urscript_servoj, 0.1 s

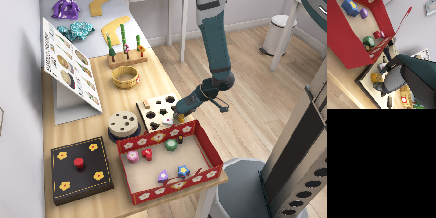R joints 2 99 99 -60 -33, 445 -20 45, 15 -33 -93, 92 40 1, 12, tips 15 29 125, 16 66 125, 6 44 63. Torso joints 979. Base. Camera 479 674 780, 4 -70 -71, -100 -6 0
servoj([0.0366, 1.7280, 1.7284, -1.0539, -0.5765])
rq_move(224)
set_thumb([0.015, 0.029, 0.125])
set_index([0.016, 0.066, 0.125])
set_middle([0.006, 0.044, 0.063])
set_torso([0.979])
set_base([0.000, 0.000, 0.0000])

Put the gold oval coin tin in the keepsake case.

servoj([0.0362, 1.7391, 1.7132, -1.0506, -0.5755])
rq_move(255)
set_thumb([0.015, 0.031, 0.125])
set_index([0.016, 0.065, 0.125])
set_middle([0.006, 0.045, 0.063])
set_base([0.000, 0.000, -0.0004])
